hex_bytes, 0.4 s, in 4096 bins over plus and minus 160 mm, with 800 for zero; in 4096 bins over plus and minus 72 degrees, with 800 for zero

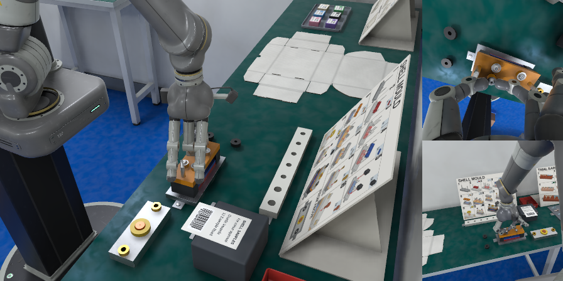R -65 591 741, 0 100 -1, -13 -1 -99, 11, tips 0 -20 158, 30 120 160, 0 14 160, -30 120 161. Camera 670, -3 61 79, 100 5 0

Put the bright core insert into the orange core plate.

8047FD859800800800FFF80080E7FD8007D78298008008008007D381D
